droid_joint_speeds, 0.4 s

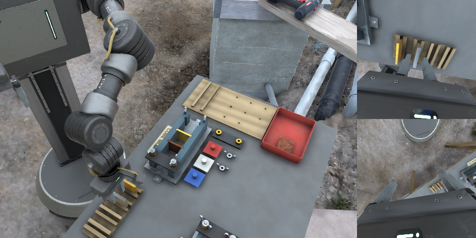R joints 142 20 -113 133 -53 33 -157, 362 -137 1138, 0 0 -100, 0 100 0, 110. L joints 97 -4 -118 61 -68 19 5, 607 38 909, 1 0 -100, 46 -89 0, 30. Torso joints 745. Base. Camera 1036 -24 1716, -54 35 -76, 53 85 1

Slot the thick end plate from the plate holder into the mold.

[0.00, 0.00, 0.00, 0.00, 0.00, 0.00, 0.00, 0.00, -0.07, -0.01, -0.02, -0.04, 0.04, -0.04, -0.01, 0.72, 0.000, 0.000, 0.000, 0.000]
